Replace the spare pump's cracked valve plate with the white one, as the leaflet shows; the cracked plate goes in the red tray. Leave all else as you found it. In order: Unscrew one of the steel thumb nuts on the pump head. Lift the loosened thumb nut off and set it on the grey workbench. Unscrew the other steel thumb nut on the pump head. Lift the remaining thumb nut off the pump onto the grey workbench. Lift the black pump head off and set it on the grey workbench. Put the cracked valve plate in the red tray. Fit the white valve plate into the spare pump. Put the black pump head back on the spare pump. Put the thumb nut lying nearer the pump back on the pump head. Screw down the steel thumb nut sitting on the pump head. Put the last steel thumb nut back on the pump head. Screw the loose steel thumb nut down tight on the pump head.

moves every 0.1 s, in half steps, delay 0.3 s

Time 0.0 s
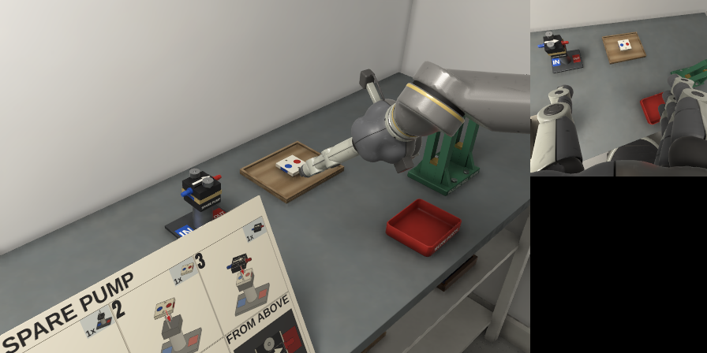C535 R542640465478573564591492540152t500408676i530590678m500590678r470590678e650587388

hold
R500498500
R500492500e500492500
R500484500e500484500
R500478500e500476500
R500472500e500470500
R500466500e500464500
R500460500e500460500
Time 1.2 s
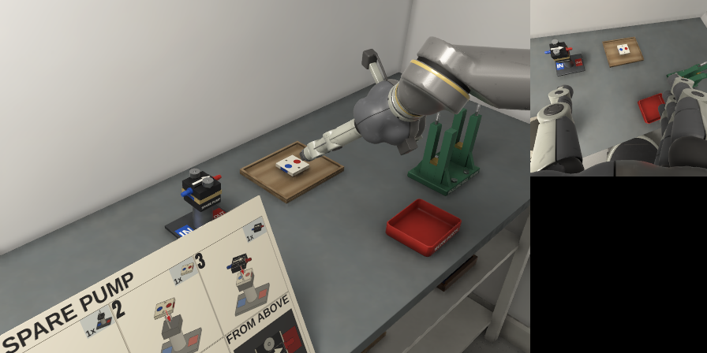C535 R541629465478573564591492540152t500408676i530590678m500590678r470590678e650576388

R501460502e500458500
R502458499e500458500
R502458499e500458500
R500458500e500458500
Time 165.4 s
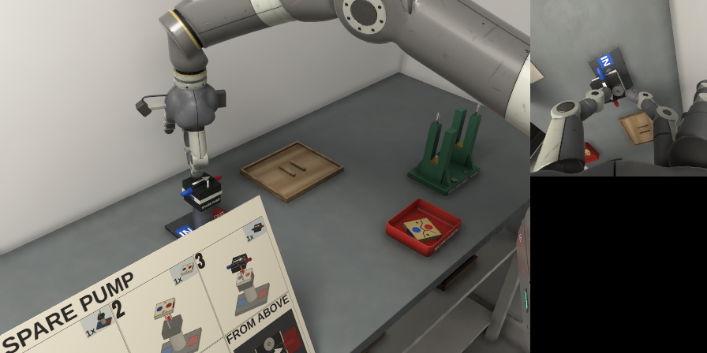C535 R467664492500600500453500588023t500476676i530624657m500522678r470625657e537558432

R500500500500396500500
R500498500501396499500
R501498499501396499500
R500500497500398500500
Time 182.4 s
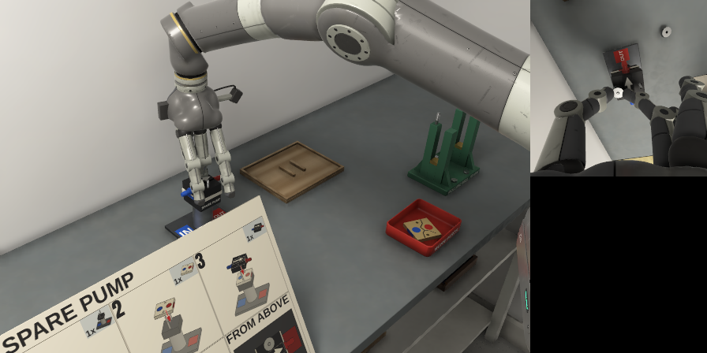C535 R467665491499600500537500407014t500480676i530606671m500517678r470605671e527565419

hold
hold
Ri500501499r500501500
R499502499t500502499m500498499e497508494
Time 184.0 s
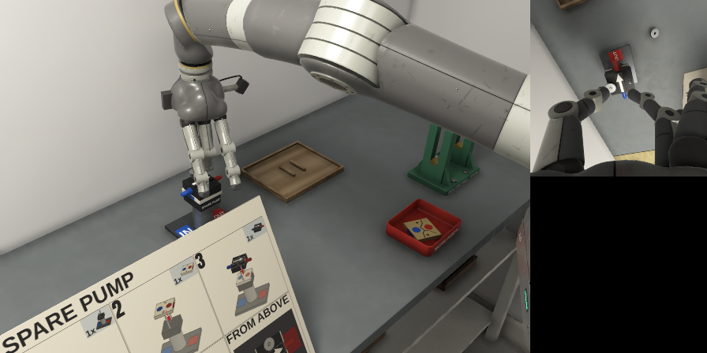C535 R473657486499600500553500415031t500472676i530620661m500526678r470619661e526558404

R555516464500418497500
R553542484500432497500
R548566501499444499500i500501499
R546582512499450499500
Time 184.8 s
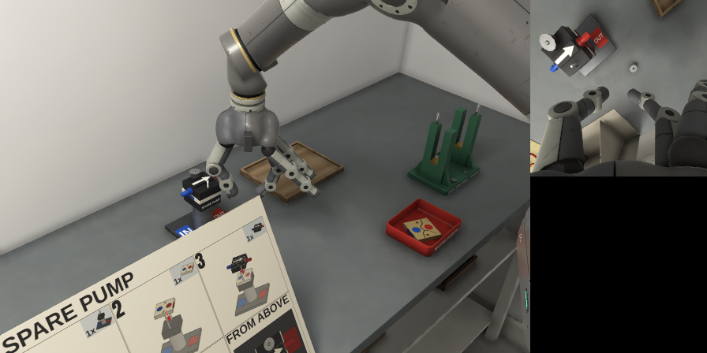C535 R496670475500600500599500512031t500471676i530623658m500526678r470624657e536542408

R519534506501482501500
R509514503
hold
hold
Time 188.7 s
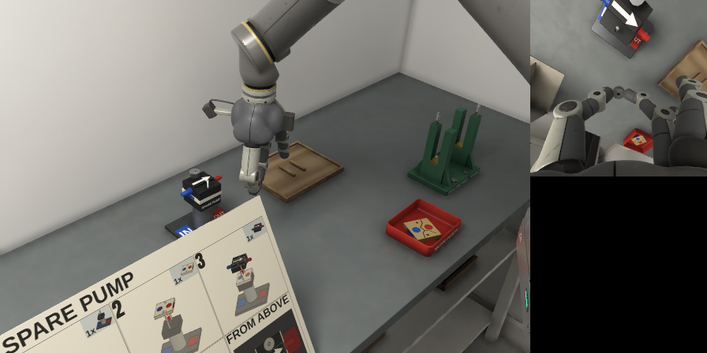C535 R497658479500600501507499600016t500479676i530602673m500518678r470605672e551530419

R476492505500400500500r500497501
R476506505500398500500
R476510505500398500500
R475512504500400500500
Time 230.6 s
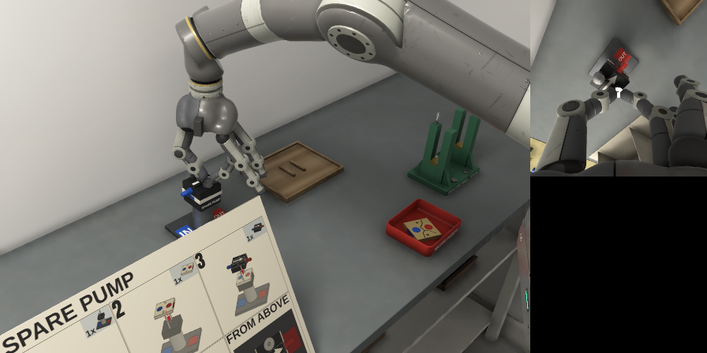C535 R475665484500600500598500482019t500478676i530606671m500520677r470610668e529556411

R501470499501498501500
R506456497503496506500
R511444494510492515500
R518442489519486523500
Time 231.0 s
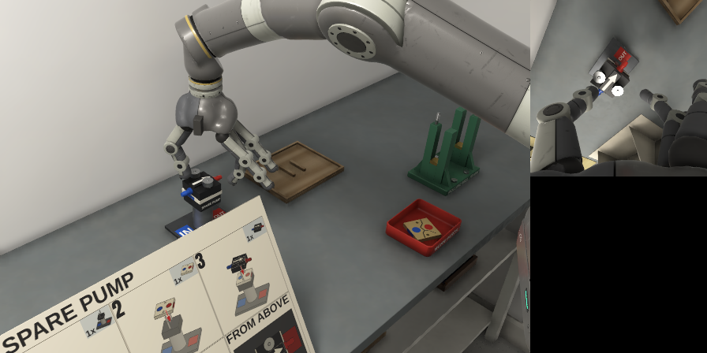C535 R475662484500600500598501482077t500449676i530624657m500550678r470624657e530554410

R525442485525482529500
R528444485528480532500
R528446485530482533500
R526450486529482530500
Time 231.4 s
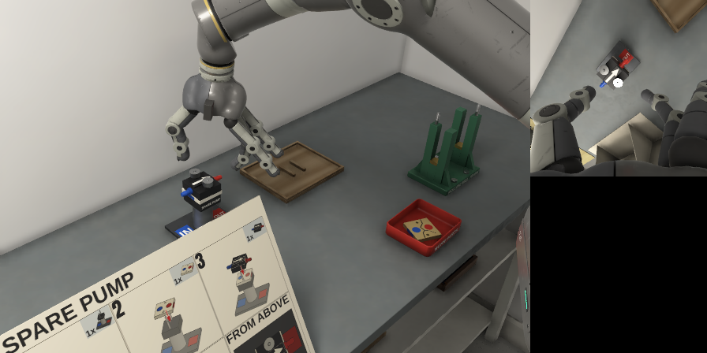C535 R477650482485598510598516492080t500448676i530625657m500550678r470624657e540535401

R521462489525486520500
R514476494517492513500
R506490497509496508500
R503496500
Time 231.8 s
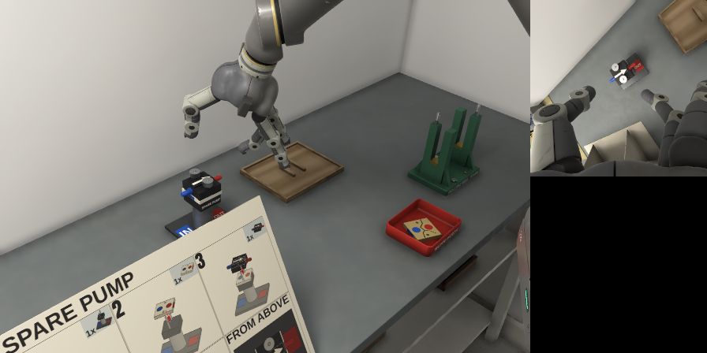C535 R482639479460588527592538511080t500447676i530625657m500550678r470624657e560517399

hold
hold
hold
hold
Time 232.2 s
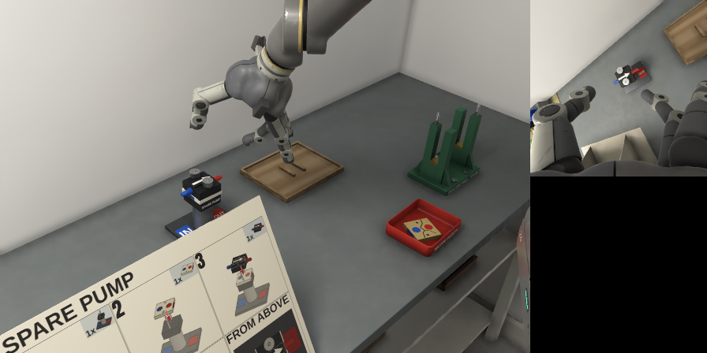C535 R484636479455584531589542516080t500447676i530625657m500550678r470624657e564515400

hold
hold
hold
hold
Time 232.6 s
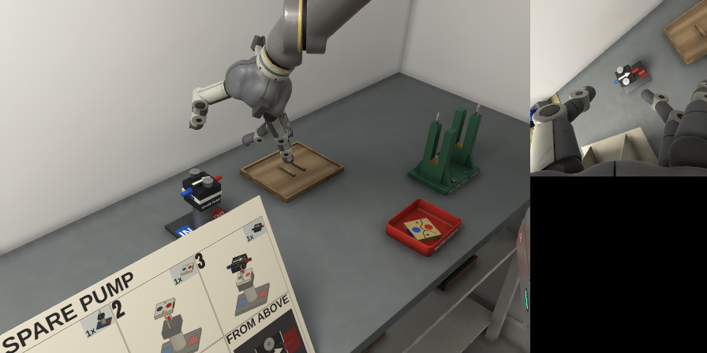C535 R483636479455584531589542516080t500447676i530625657m500550678r470624657e564515400

hold
hold
hold
hold
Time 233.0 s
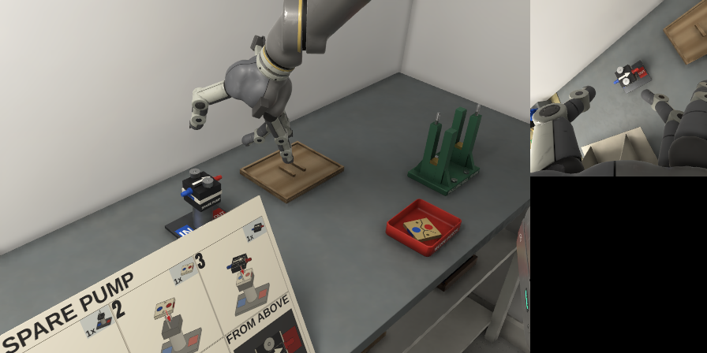C535 R483636479455584531589542516080t500447676i530625657m500550678r470624657e564515400

hold
hold
hold
hold
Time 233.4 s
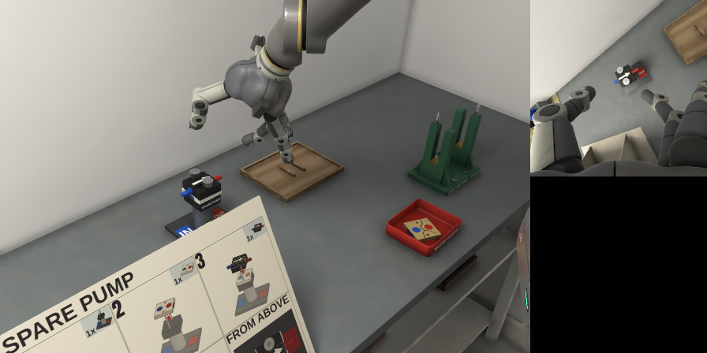C535 R483636479455584531589542516080t500447676i530625657m500550678r470624657e564515400

done
